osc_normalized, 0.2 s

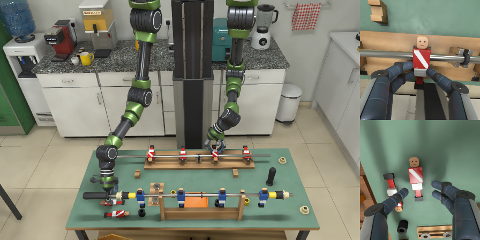R 590 -399 896, 0 0 -100, -100 -2 0, 47, tips 0 -32 145, 12 32 147, -12 32 147. L 312 113 927, 2 1 -100, -3 -100 -1, 22, tips 0 20 145, 12 -21 146, -12 -17 146. Base. Camera 1413 -15 2022, -78 -4 -62, -2 100 -3

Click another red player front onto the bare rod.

[0.000, 0.000, 0.000, 0.000, 0.000, 0.000, 0.25, 0.000, 0.000, 0.000, 0.000, 0.000, 0.000, 0.000, 0.000, 0.000, 0.000, 0.000, 0.004, 0.000, 0.000, 0.000, 0.88, 0.000, 0.000, 0.000, 0.000, 0.000, 0.000, 0.000, 0.000, 0.000, 0.000, 0.000, 0.000]
